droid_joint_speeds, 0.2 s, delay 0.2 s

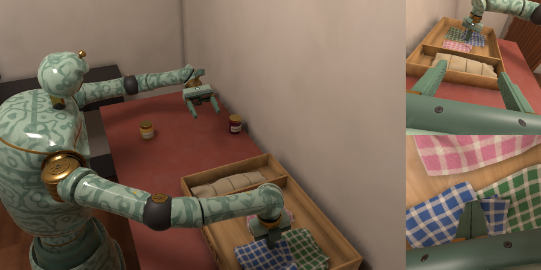R joints 110 51 -104 48 -108 91 -115, 646 -513 26, 15 -1 -99, 99 -8 15, 0. L joints 93 22 -61 73 144 -68 145, 621 -35 222, 0 -96 -28, -100 0 -1, 80. Torso joints 203. Base. Camera 239 -1020 906, 28 75 -60, 93 -35 -1

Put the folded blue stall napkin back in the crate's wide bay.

[0.09, -0.01, -0.05, 0.05, -0.07, 0.07, 0.03, 0.96, 0.00, 0.00, 0.00, 0.00, 0.00, 0.00, 0.00, 0.27, 0.000, 0.000, 0.000, 0.00]
